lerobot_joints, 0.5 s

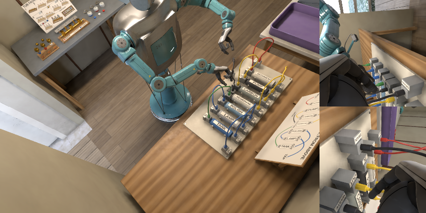R joints 56 3 -76 82 5 -50 -8, 556 106 121, 76 -14 -64, 20 98 1, 18, tips 15 24 124, 15 70 125, 7 43 74. L joints -6 57 4 120 94 -49 -106, 437 282 169, 76 -13 -63, 17 99 0, 17, tips 15 -24 124, 15 -70 126, 6 -44 74. Torso joints 361. Base. Camera 870 -546 1147, -45 21 -87, 70 69 -20
{"right_j1.pos": 55.9, "right_j2.pos": 3.3, "right_j3.pos": -75.7, "right_j4.pos": 81.9, "right_j5.pos": 4.9, "right_j6.pos": -50.2, "right_j7.pos": -8.5, "right_grip.pos": 19, "right_thumb_x.pos": 14.8, "right_thumb_y.pos": 23.7, "right_thumb_z.pos": 124.4, "right_index_x.pos": 15.1, "right_index_y.pos": 70.4, "right_index_z.pos": 125.3, "right_middle_x.pos": 6.6, "right_middle_y.pos": 43.2, "right_middle_z.pos": 74.0, "left_j1.pos": -5.6, "left_j2.pos": 57.4, "left_j3.pos": 3.7, "left_j4.pos": 119.6, "left_j5.pos": 94.3, "left_j6.pos": -48.6, "left_j7.pos": -106.4, "left_grip.pos": 18, "left_thumb_x.pos": 14.9, "left_thumb_y.pos": -24.2, "left_thumb_z.pos": 124.1, "left_index_x.pos": 15.3, "left_index_y.pos": -69.8, "left_index_z.pos": 125.5, "left_middle_x.pos": 6.5, "left_middle_y.pos": -43.6, "left_middle_z.pos": 73.8, "t1.pos": 361.2, "forward.pos": 0.0, "left.pos": 0.0, "turn_left.pos": 0.0}

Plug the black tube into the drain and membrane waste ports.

{"right_j1.pos": 56.7, "right_j2.pos": 9.6, "right_j3.pos": -75.4, "right_j4.pos": 100.1, "right_j5.pos": 6.7, "right_j6.pos": -62.6, "right_j7.pos": -7.5, "right_grip.pos": 19, "right_thumb_x.pos": 14.5, "right_thumb_y.pos": 23.8, "right_thumb_z.pos": 124.4, "right_index_x.pos": 15.0, "right_index_y.pos": 69.7, "right_index_z.pos": 124.7, "right_middle_x.pos": 6.5, "right_middle_y.pos": 43.4, "right_middle_z.pos": 74.4, "left_j1.pos": -5.6, "left_j2.pos": 57.4, "left_j3.pos": 3.6, "left_j4.pos": 119.6, "left_j5.pos": 94.2, "left_j6.pos": -48.6, "left_j7.pos": -106.3, "left_grip.pos": 19, "left_thumb_x.pos": 15.1, "left_thumb_y.pos": -23.7, "left_thumb_z.pos": 123.9, "left_index_x.pos": 15.2, "left_index_y.pos": -69.5, "left_index_z.pos": 125.5, "left_middle_x.pos": 6.4, "left_middle_y.pos": -43.3, "left_middle_z.pos": 73.3, "t1.pos": 360.9, "forward.pos": 0.0, "left.pos": 0.0, "turn_left.pos": 0.0}
